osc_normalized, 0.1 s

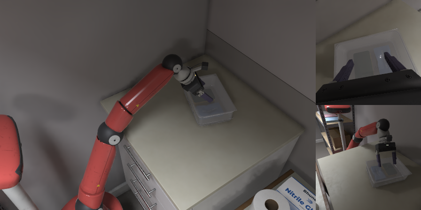R 489 -426 979, 27 -59 -76, -91 -42 0, 90. Camera -415 -438 1830, 67 16 -72, 21 -98 -3

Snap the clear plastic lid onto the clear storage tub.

[-0.034, 0.068, 0.063, 0.000, 0.000, 0.000, -0.64]
